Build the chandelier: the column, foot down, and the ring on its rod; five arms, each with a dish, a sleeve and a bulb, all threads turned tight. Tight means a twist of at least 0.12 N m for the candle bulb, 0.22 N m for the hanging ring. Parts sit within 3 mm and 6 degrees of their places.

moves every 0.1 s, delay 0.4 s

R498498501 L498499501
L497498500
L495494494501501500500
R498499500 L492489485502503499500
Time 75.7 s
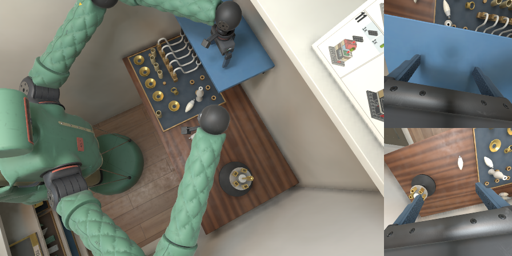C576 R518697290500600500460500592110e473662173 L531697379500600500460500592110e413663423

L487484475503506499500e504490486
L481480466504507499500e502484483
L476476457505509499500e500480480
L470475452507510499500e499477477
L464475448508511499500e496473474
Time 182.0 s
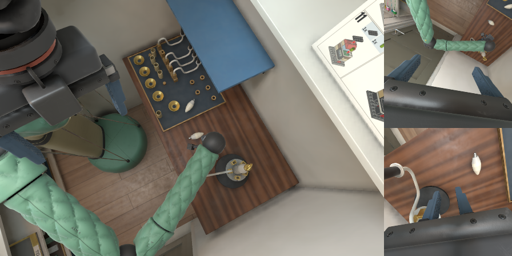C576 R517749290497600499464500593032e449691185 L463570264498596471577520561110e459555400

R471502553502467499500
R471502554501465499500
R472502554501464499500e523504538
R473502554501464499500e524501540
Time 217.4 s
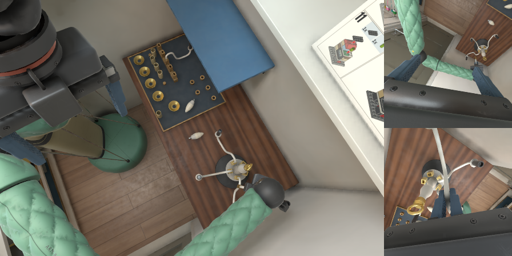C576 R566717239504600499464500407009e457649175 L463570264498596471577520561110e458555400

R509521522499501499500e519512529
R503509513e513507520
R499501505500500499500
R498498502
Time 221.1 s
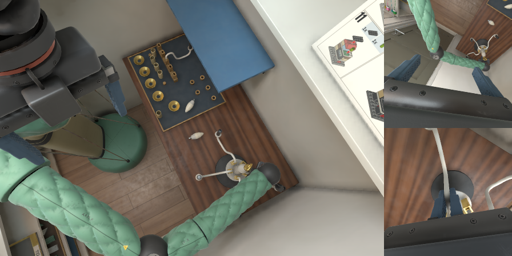C576 R580757253505600498458500409010e469666195 L462570264498596471577520561110e458554400

hold
hold
hold
hold
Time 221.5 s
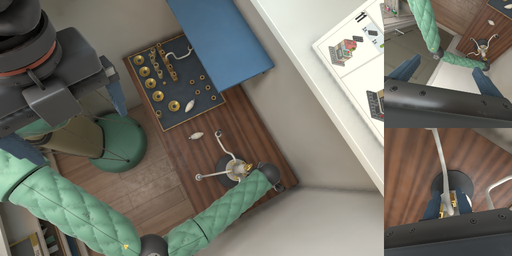C576 R580758253504600498458500409032e469667195 L463570264498596471577520561110e458554400

Re508495510
Re512484511
Re513480512
Re513479513
Re514478515
Re514479516
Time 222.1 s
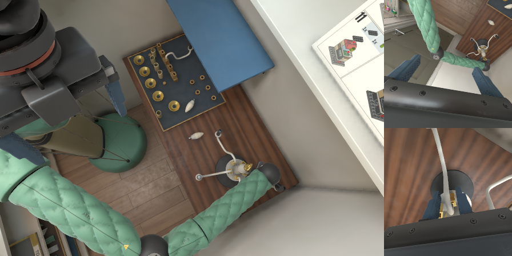C576 R579758253504600498458500409032e471662195 L462570264498596471577520561110e458554400

Re515480518
Re513482518
Re513481520
Re514482522
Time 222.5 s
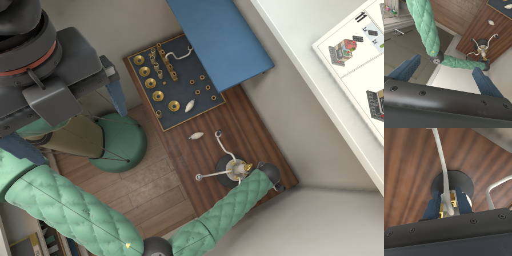C576 R580758253504600498458500409032e475650197 L463570264498596471577520561110e458554400

Re513485522
Re514486524 Le505508495
Re514486525
Re513488526 Le507508495
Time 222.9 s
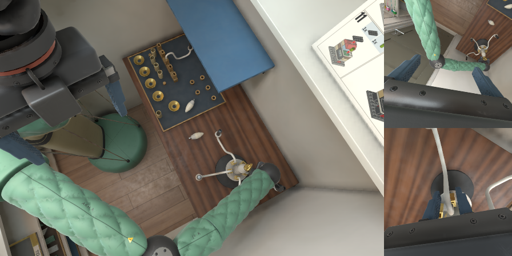C576 R580758253505600498458500409032e479638202 L462570264498596471577520561110e458554400

Re513489528
Re513491529
Re511495525
R499497501
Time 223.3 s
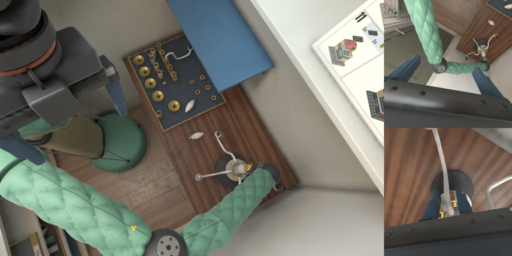C576 R580757253505600498458500409032e483627209 L462570264498596471577520561110e459554400

hold
hold
hold
hold
